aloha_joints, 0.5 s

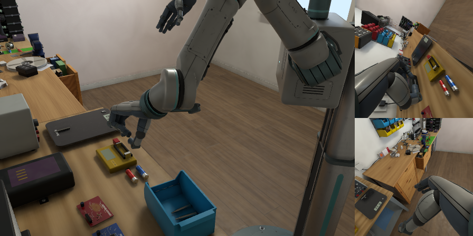R joints 145 52 61 115 78 73 -83, 534 -82 1162, 19 66 -73, 76 -57 -31, 93, tips 15 -10 122, 21 103 119, 4 105 123, -13 105 119, -28 101 98. L joints 143 3 -49 106 -108 73 12, 519 454 999, 34 19 -92, -75 64 -15, 4, tips 17 -31 104, 18 -65 105, 6 -36 87, -8 -31 78, -18 -32 70. Torso joints 788. Camera 268 1044 1407, 18 -86 -48, -98 -20 0
[2.495, 0.058, -0.862, 1.852, -1.880, 1.280, 0.206, 0.05, 0.017, -0.031, 0.104, 0.018, -0.065, 0.105, 0.006, -0.036, 0.087, -0.008, -0.031, 0.078, -0.018, -0.032, 0.070, 2.527, 0.902, 1.060, 2.004, 1.367, 1.272, -1.444, 1.00, 0.015, -0.010, 0.122, 0.021, 0.103, 0.119, 0.004, 0.105, 0.123, -0.013, 0.105, 0.119, -0.028, 0.101, 0.098, 0.788]

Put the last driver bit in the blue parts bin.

[2.360, -0.053, -0.706, 1.702, -1.552, 1.131, 0.442, 0.05, 0.017, -0.031, 0.104, 0.017, -0.064, 0.105, 0.006, -0.036, 0.086, -0.008, -0.031, 0.078, -0.018, -0.032, 0.071, 2.526, 0.903, 1.060, 2.004, 1.368, 1.271, -1.445, 1.00, 0.015, -0.010, 0.122, 0.021, 0.103, 0.119, 0.004, 0.105, 0.123, -0.013, 0.105, 0.119, -0.028, 0.101, 0.098, 0.788]
